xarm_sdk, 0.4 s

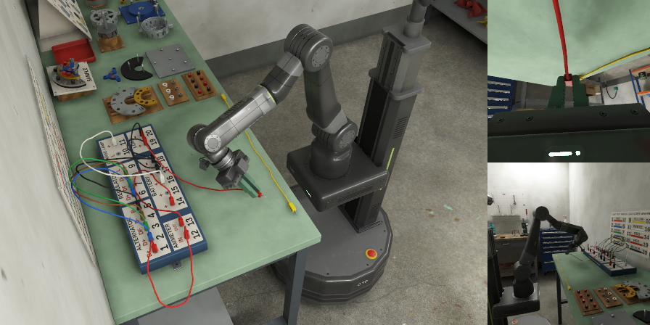R 443 164 55, -48 49 -73, -71 -70 -1, 11. Base. Camera 826 958 1146, -27 -62 -74, -91 42 -1
arm.set_servo_cartesian([442.6, 164.1, 55.2, -179.1, 43.2, -44.8])
arm.set_gripper_position(84)
base.move(0.0, 0.0, 0.0)

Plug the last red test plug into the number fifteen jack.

arm.set_servo_cartesian([491.6, 134.7, 126.1, -172.4, 23.5, -33.2])
arm.set_gripper_position(0)
